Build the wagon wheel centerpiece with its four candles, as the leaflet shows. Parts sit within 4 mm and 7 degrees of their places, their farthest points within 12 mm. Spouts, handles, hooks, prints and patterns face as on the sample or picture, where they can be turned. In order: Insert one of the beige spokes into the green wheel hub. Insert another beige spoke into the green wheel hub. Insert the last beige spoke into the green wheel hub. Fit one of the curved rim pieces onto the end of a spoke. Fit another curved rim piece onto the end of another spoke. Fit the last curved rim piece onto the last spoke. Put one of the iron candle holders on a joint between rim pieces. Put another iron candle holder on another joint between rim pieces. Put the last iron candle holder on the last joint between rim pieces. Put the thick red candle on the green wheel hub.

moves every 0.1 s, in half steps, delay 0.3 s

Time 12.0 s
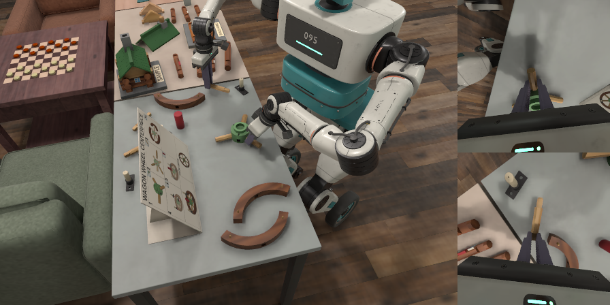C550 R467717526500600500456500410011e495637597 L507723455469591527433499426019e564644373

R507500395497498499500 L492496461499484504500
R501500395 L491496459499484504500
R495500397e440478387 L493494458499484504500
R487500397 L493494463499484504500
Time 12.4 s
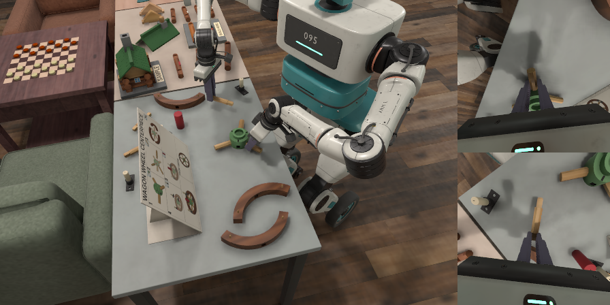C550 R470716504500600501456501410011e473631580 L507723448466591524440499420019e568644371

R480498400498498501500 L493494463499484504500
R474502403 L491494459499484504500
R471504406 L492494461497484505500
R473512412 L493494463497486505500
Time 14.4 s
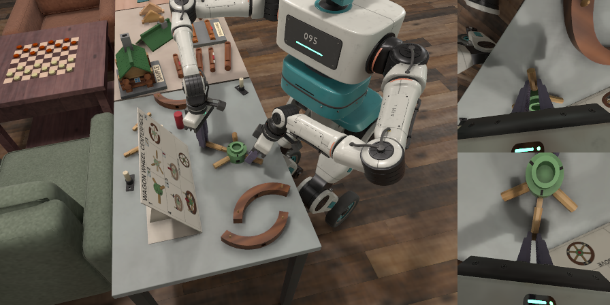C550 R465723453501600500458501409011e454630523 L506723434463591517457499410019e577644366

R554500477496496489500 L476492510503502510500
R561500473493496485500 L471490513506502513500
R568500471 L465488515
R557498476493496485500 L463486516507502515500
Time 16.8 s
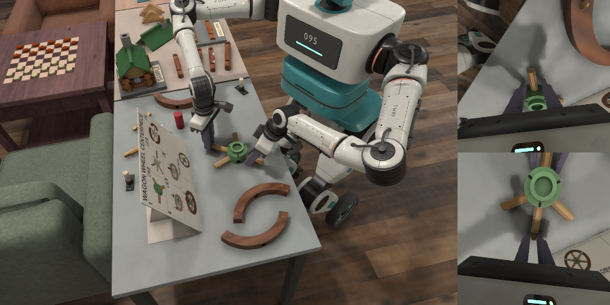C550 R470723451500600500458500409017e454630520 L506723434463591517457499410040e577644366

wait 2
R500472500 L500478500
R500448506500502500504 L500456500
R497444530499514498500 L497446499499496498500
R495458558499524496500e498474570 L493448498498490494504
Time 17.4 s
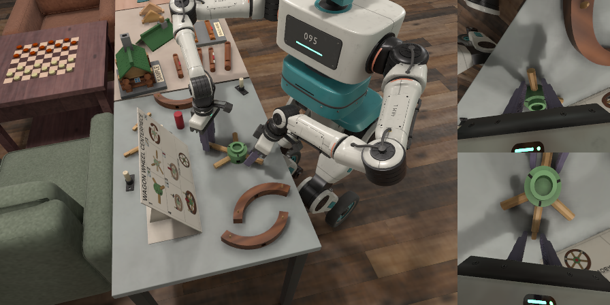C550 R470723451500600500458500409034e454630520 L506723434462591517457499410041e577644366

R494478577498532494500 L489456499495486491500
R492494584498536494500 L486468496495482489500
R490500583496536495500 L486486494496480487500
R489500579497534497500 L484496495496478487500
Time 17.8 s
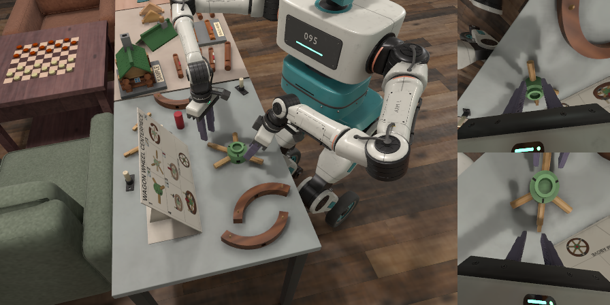C550 R469713458501600499449500414038e454625530 L505712434463592516460500408041e576637365

R486500576497536497500 L484500496497476484500
R482500570497536497500 L482502495497474484500
R478500563496536495500 L482502495498476486500
R472500559497536497500 L484500496498476486500
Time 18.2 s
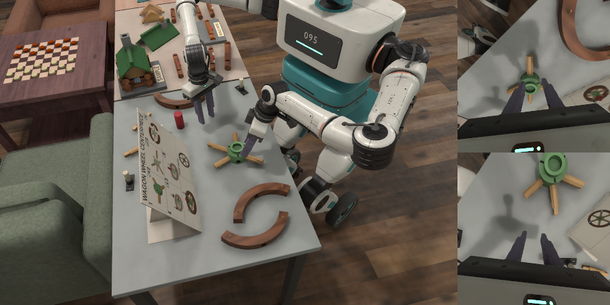C550 R468712474504600496430500428038e457626552 L503708433470595508472499404045e568633370

R468500554497534497500 L484500496499476484500
R464500547497534497500 L482502497499476484500
R458500540495536497500 L482502497502476485500
R452500534496536499500 L485500498502476485500
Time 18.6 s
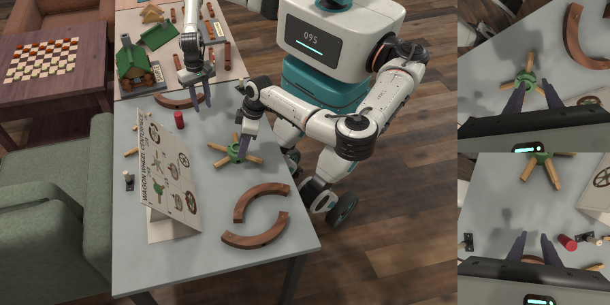C550 R462712490505599490411500454038e466629570 L499708432481598501494500400045e560632375

R444500523496536499500 L485500498502476485500
R440500514496536499500 L483502499502476487500
R433500506494536502500 L483502499504476486500
R426498498494536502500 L484500501504476486500
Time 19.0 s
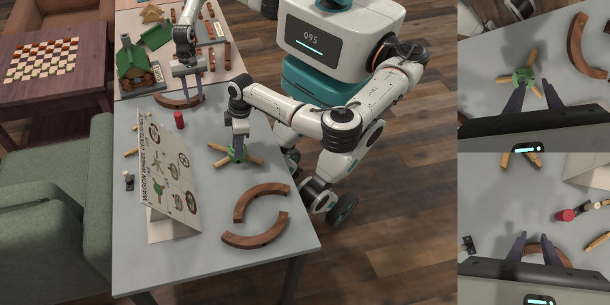C550 R453712500503599485402500479038e473631580 L495708432494600499512500401045e553632381

R419498489496534501500 L484500501504476486500
R418500484494534502500 L485502500504478486500
R419504483494534502500 L485504500507478487500
R419504483494534502500e474490464 L485504500507478489500e493506513
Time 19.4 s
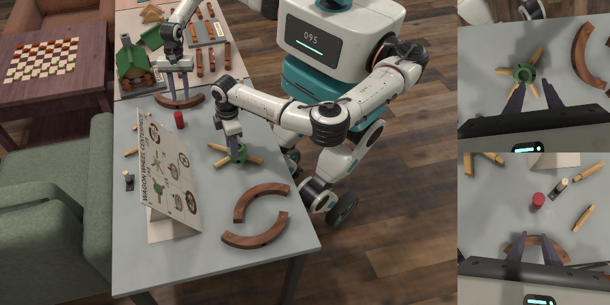C550 R439711502499598481400500507038e473631580 L491709432505600502531500405045e548633387

R423508482495532504500 L486506502505480490500
R428512483497528503500 L488508502505484490500
R443522486499522503500 L490512503504486492500
R460526487497514503500 L492514502503488495500
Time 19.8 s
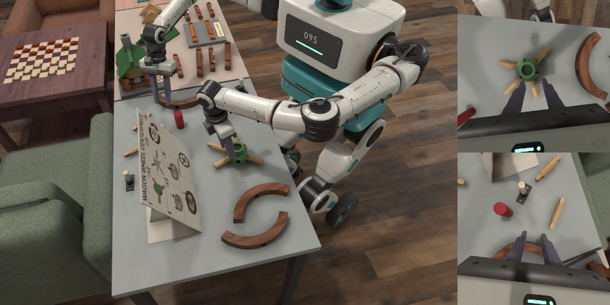C550 R421712498494597478405501533038e467630573 L488709432515599508547500412045e544635392

R482518495499508503500 L496510501501494497500
R494506500
hold
hold
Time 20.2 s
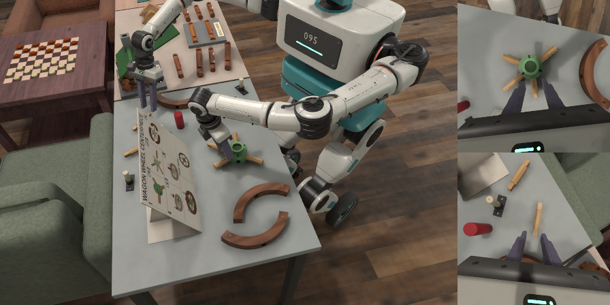C550 R408716495488597477412501548038e463630565 L486712432520597513556500417045e542637396

R502514499 L500514500
R504528499 L500530500
R502532499 L500538500
R500526500 L500536500
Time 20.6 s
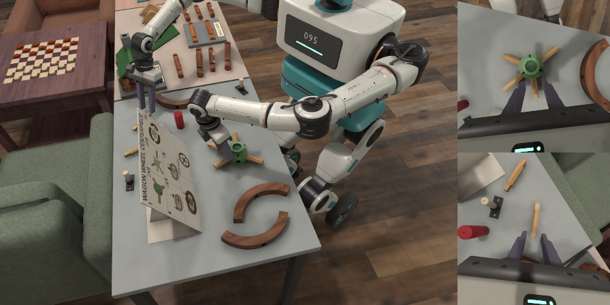C550 R407717495487597478413500549038e462630565 L486712432520597513557500418045e542638396

R500516500 L500534500
L500530500
L500516500
hold
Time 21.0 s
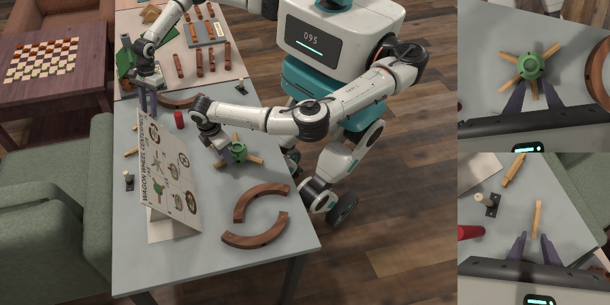C550 R407723495487597478413500549038e462632563 L486719432520597513557500418045e542642397

L500500500
R500500500500500500462 L499500498500500500460
L500500500500500500460
L500500500500500500460
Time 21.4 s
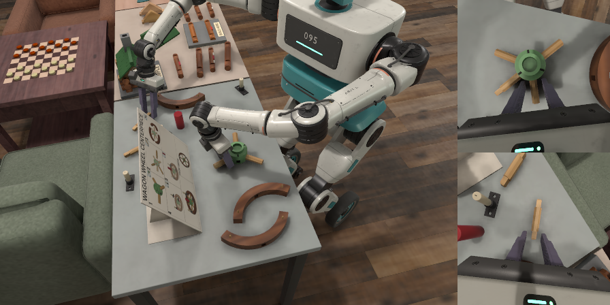C550 R407724495487597478413500549038e462632563 L486723432520597513557500418045e542644398

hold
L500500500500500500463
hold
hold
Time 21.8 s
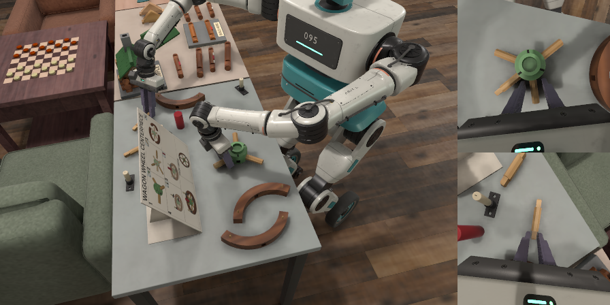C550 R407724495487597478413500549019e462632563 L486723432520597513557500418045e542644398

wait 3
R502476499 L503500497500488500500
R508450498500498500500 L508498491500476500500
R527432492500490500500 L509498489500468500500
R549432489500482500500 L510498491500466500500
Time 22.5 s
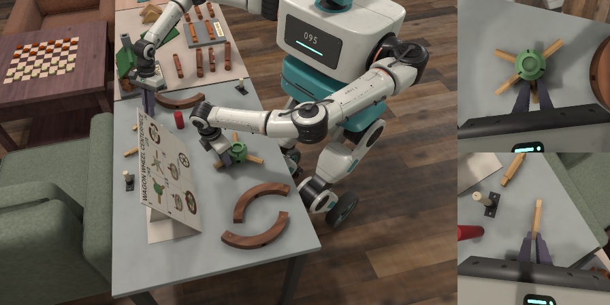C550 R407724495488597478413500549011e462632563 L486723432520597514557500418019e542644398

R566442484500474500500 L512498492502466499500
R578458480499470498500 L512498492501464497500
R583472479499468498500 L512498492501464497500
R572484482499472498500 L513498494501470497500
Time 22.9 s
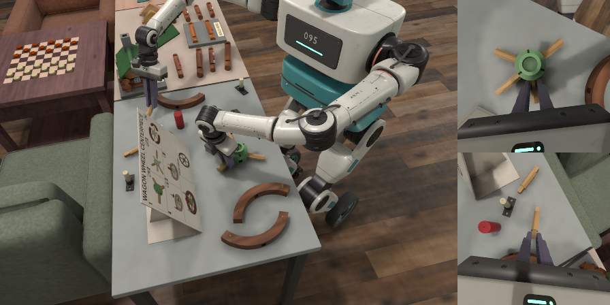C550 R413711493488597477410499543013e464629568 L487724430516597517573500431019e545644392

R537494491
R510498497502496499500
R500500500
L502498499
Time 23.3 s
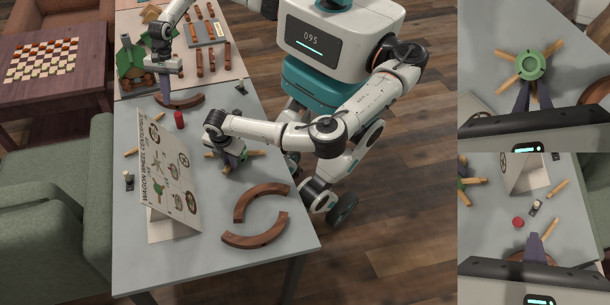C550 R431704488494596474402500520000e467629573 L490724429511597520589500453019e550644386

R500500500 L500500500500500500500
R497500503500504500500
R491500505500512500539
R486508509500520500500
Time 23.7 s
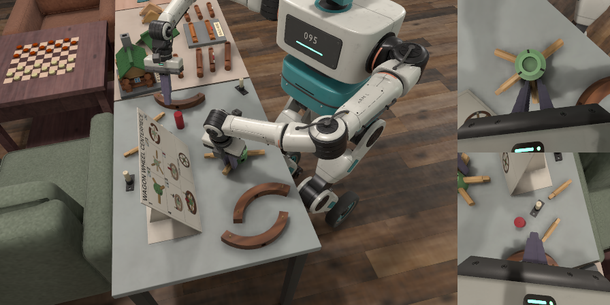C550 R431704488494597475402500520000e467629573 L490724429511597521589500454019e550644386

R481518512500528500500
R478528515500532500500
R478532515500534500500
R478532515498532501500
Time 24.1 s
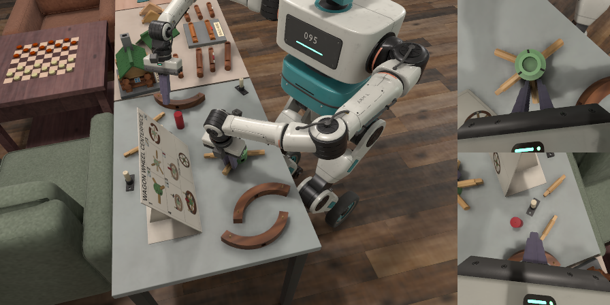C550 R429705490492597476405500531000e467629573 L490724429511597520589500454019e551644385

R479532515498530501500
R483532512500526500500
R485530507500518500500
R490520503500510500500
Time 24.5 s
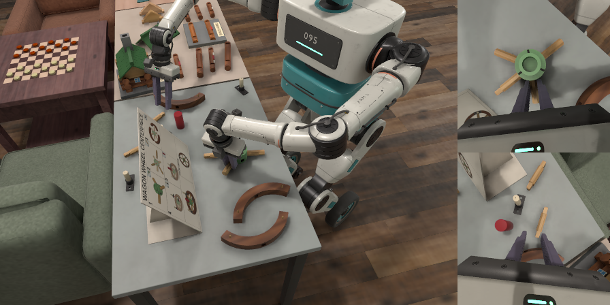C550 R424712493486597478415500553039e467630573 L490724428511597520589500454019e550644386

hold
R500500500
hold
hold
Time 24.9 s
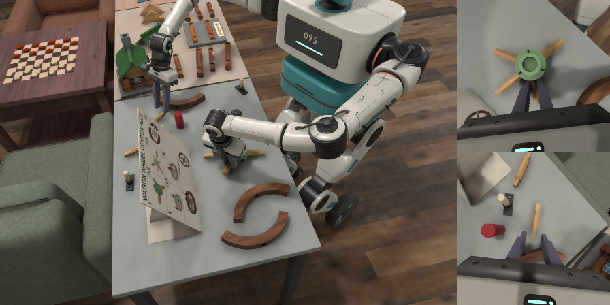C550 R421717495484597480423500563039e467631572 L490724428510597520589500454019e550644386

R500508500500502500500
R502522499
R502530499
R500528500
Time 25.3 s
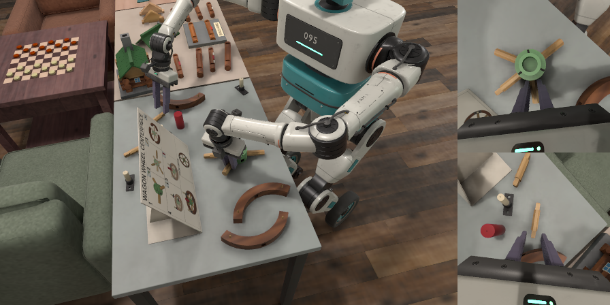C550 R421717495484597480423500563039e467631572 L490724428511597520589500454019e550644386

R501520502
hold
R500502500
R500500500500500500461
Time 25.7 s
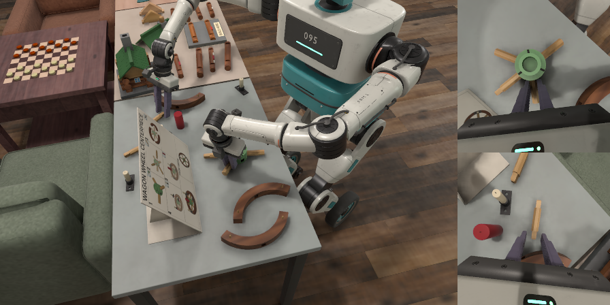C550 R421723495484597480423500564039e466633571 L490724428511597520589500454019e550644386

hold
hold
hold
hold
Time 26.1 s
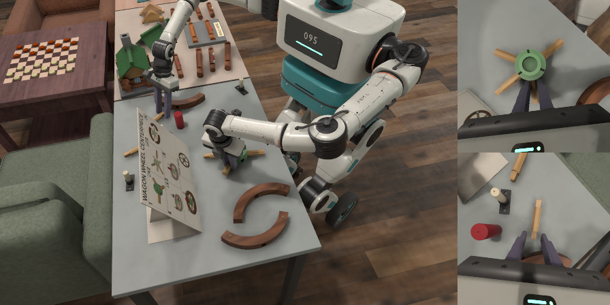C550 R421724495484597480423500564039e466633570 L490724428511597520589500454019e550644386

hold
hold
hold
R508472504500498500500 L506500500500492500500
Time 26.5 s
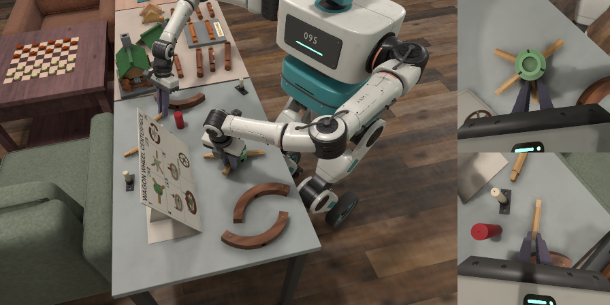C550 R421724495484597480423500564011e466633570 L490724428511597520589500454019e550644386

R518446511500492500500 L508498498500482500500
R544442528500482500500 L510498497500478500500
R572454543500472500500 L508498498500476500500
R587470553500466500500 L508498498500474500500
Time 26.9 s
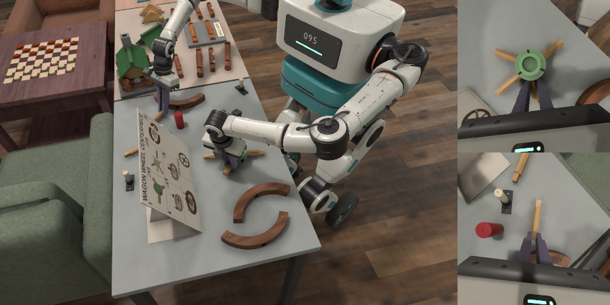C550 R422720495484597480422500563011e466632572 L490724428510597520591500458019e551644385

R592484555499462498500 L508498498500472500500
R591496550499460498500e573512559 L510498497502472499500
R586500542501462497500e564512545 L510498499502472499500
R579500526501462497500e550510533 L510498499502472499500
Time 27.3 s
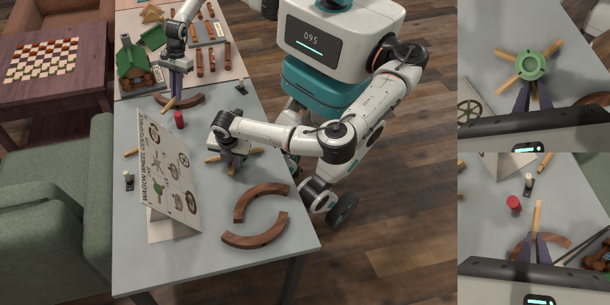C550 R436711503487596477412499548011e478632585 L492724427506598521596500472019e554644381

R572500509501462497500e531506520 L510498499502472499500
R562502491502462499500 L511498501502474499500
R552502473500462500500 L511498501502474499500
R544500453499462498500 L513498502502474499500
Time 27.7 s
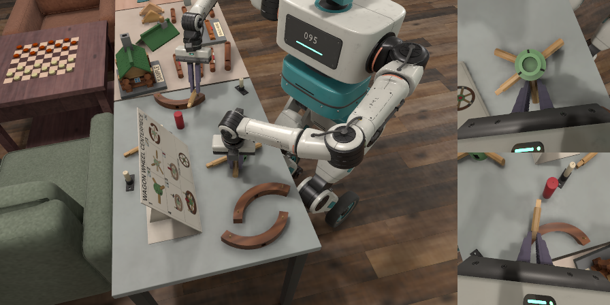C550 R457710512496597474401500516011e492635596 L494724427501598522600500495019e558643378

R536500434499462498500 L513498502503472501500
R527500418500462500500 L511498503503474501500
R520502408500464500500 L510498505504474499500
R517508405500466500500 L511498507504474499500
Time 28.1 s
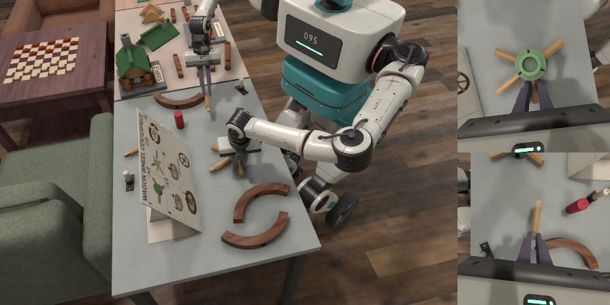C550 R467711504504597475401500487011e489634594 L497724427496598521599500516019e562643375

R517516407498466501500e425488400 L511498507504474501500
R518526415497472499500e440494406 L513498507504476501500
R517536428497478499500e455502414 L511498507504478501500
R516544449498486501500e472510435 L511498509504480501500
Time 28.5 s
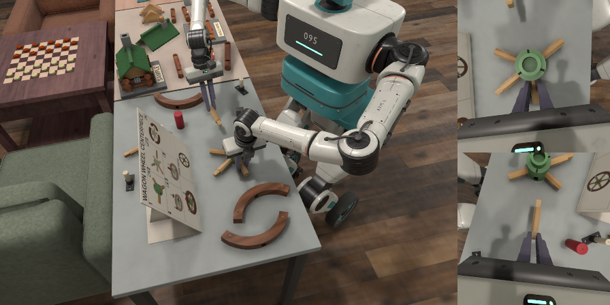C550 R472712484510597478408501460011e469632576 L499724428492598520593500536019e565642373

R511542469498494501500e484510461 L509500508504484501500
R507526487498498501500 L506500506504492501500
R501508497
hold
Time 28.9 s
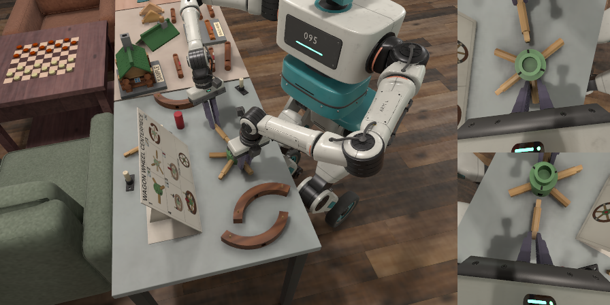C550 R475721470514597479415501447011e459631557 L501724428488598518586501552019e567642371

hold
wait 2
R501500491 L501500504502500499500
R503500482 L501500502500500500500
R507498481 L500500500
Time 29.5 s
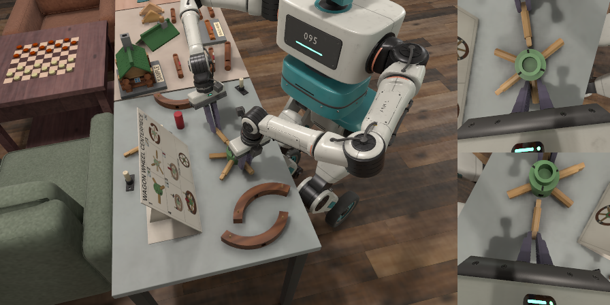C550 R476723469514597479415500447011e458632554 L501724428488598518584501554019e567642371

R510498484
R512498484496500499500 L497500505503502501500
R515498481 L495498510503502503500
R519494473492498496500 L493496517506502505500
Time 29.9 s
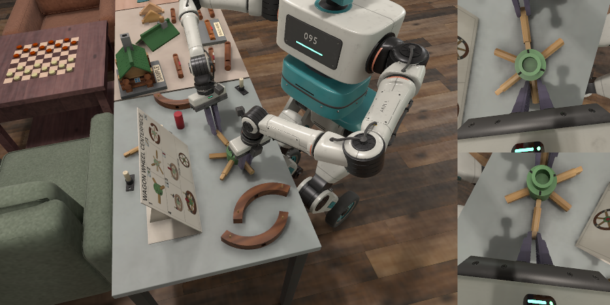C550 R477723466514597479415501447011e457633551 L501724428488598517584501554019e567642371

R523494466 L490496522
R527492460488498495500 L485494528508504506500
R531492453486498494500 L483492533509504508500
R534492448485496492500 L480492538511504509500
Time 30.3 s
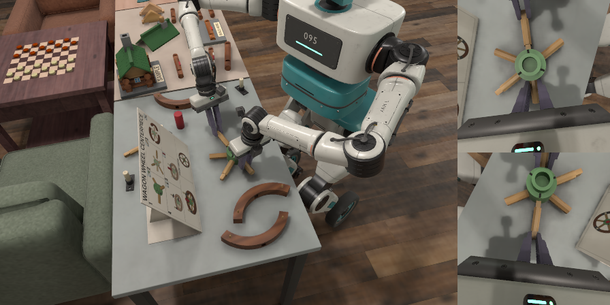C550 R478723465513597479415500447011e456633549 L501724428488598518584501554019e567642371

R534490448485496492500 L479490542
R531490457485498492500
R527490460
L478490543
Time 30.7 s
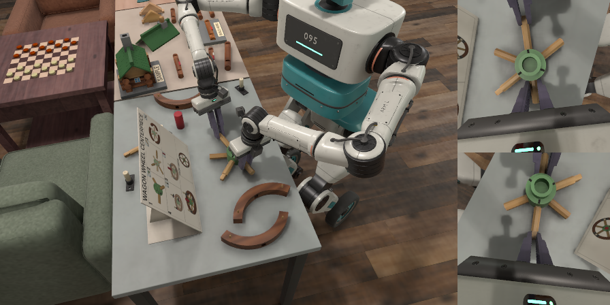C550 R480723461514597479416500446011e455633546 L501724428488598518584500554019e568643371

hold
R526490463 L479492540
R520492471487498493500 L485494532509504508500
R513494481492500496500 L489496520506502505500
R507496489495500497500 L495498510503502503500
R501498497497500499500 L499500503501502502500
R498500501 L500500500
R499500503
hold
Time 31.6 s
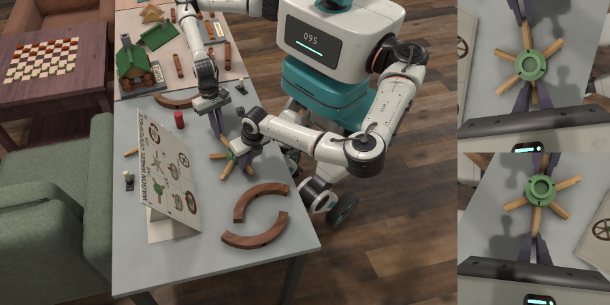C550 R480723461513597479415500447011e455633545 L501724428488598518584500554019e568643371

R497498503500500500500 L500500500500500500500
hold
hold
R499498503500500500523 L500500500500500500522
hold
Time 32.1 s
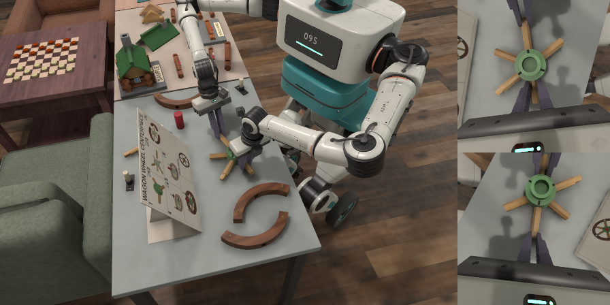C550 R480723461514597479416500446011e455634546 L501724428488598518584501554019e567642371

hold
hold
hold
hold
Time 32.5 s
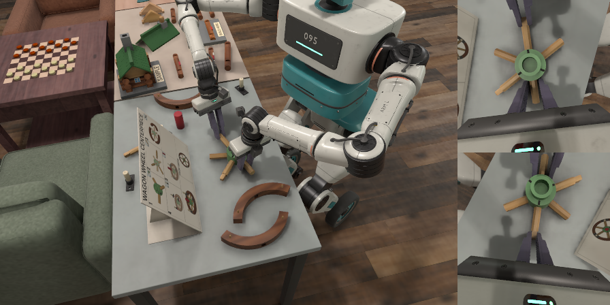C550 R480723461514597479416500446012e455634545 L501724428488598518584501554029e567642371

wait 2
R498476501 L500474500
R492448502500502500500 L500446500
R476430505500510500500e506468525 L494430502498492501500e497456497
R456424507497516499532e511468534 L489432504497484499504
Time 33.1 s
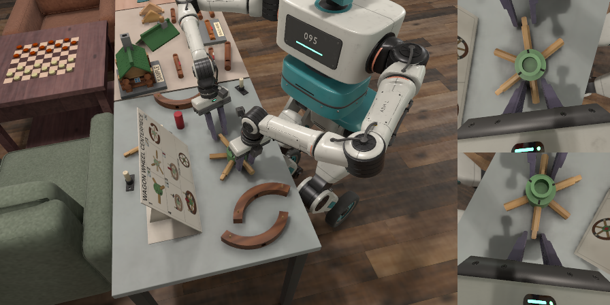C550 R480722462514597479416500446034e455633546 L502723428488598518584500554041e567643371

R430440511497524499500 L483458507496476495500
R410464513497530499500 L480488508496468495500
R404484513497534497500 L478502509494464495500
R400494510495534497500 L476502510494464495500
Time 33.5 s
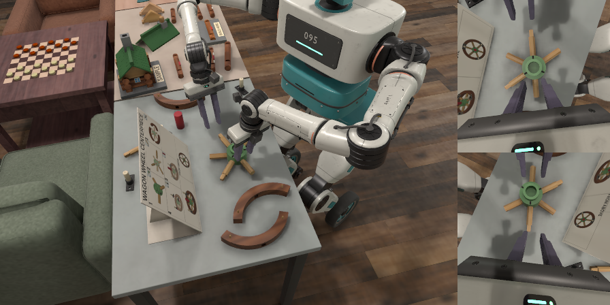C550 R472707463512596476411500454034e457628551 L500709428487598515579501561041e567634370

R401500503496534499500 L478500511496464493500
R400502495496534501500 L478500511496464493500
R404500486494534502500 L478502511496466495500
R404498479494536502500e489498472 L478502511496466495500
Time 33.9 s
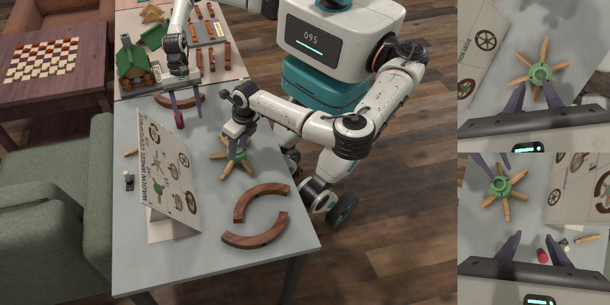C550 R451703466507595471402501478066e459628558 L495709431488599508560500580045e560632375

R405500471496536501500e489492464 L480500510498464494500
R408504466496534501500 L480502510498466494500
R410510461495532504500 L480504510498468494500
R419516460495530504500 L480502510498468494500
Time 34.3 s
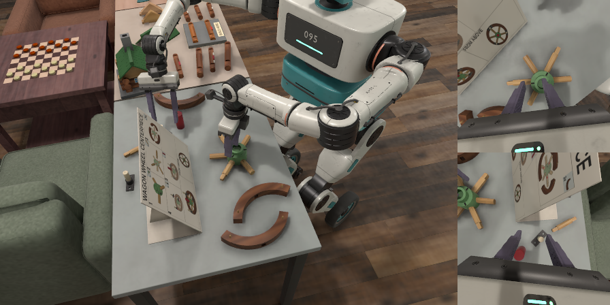C550 R429703462499594467400501505066e458628555 L490709433492600503536500593045e552631382

R432534464497524503500 L483506512500470494500
R448548468499518503500 L482510510500472494500
R470552476499510503500 L486514509499476496500
R486546483499504503500 L490518507499482498500
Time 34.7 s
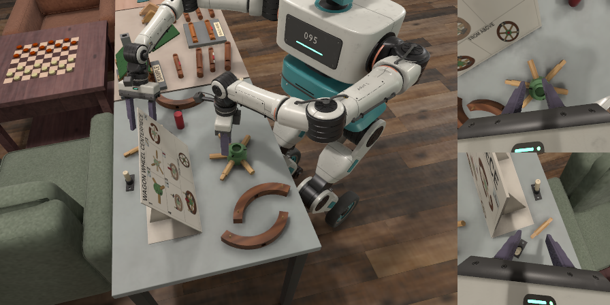C550 R410706454490593465404501528066e455629543 L486709436496600500512500599045e547632388

R496528493 L495512504
L498504501500498500500
R500500500
hold
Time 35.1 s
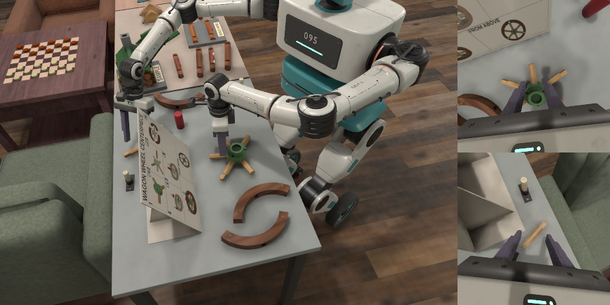C550 R405716450488593465406500535066e454634534 L483713438500600500495500600045e543634393

R500502500 L500502500
R501512497 L499514498
R501522497 L499528498
R499526498 L500536500
R500524500 L500538500
